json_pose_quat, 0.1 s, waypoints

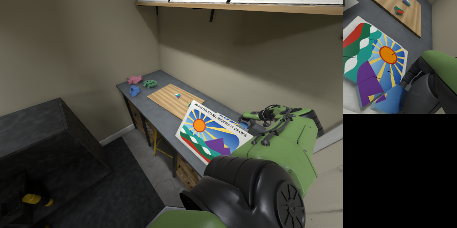R 177 -772 82, -3 -12 -99, 100 -9 -2, 30, tips 15 16 124, 15 77 125, 7 45 63, -10 43 56. Base. Head -40 45. Camera 113 -58 697, 54 -45 -71, -64 -77 0
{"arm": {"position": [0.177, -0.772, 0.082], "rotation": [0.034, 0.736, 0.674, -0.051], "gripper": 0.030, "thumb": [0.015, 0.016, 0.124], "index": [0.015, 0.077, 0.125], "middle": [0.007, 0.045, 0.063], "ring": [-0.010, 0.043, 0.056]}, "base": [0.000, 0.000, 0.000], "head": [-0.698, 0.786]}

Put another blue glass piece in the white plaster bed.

{"arm": {"position": [0.178, -0.772, 0.049], "rotation": [0.033, 0.734, 0.676, -0.051], "gripper": 0.016, "thumb": [0.016, 0.028, 0.123], "index": [0.016, 0.066, 0.123], "middle": [0.007, 0.045, 0.062], "ring": [-0.010, 0.042, 0.056]}, "head": [-0.695, 0.786]}
